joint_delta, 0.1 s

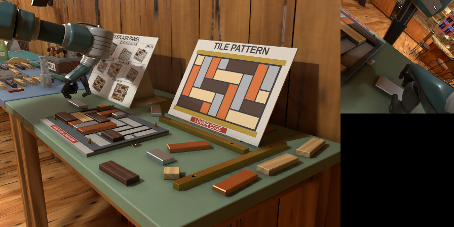R joints 71 33 -84 77 112 -96 -110, 480 -99 881, -3 1 -100, -89 45 3, 28, tips 16 17 107, 16 76 108, 7 44 74, -10 40 66, -21 39 60. Torso joints 718. Base. Camera -559 -1092 1232, 84 46 -29, 47 -88 -2

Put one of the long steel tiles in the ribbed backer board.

R498498499497498501497501t500500500i500500500m500500500r500500499l500500499 B500500500
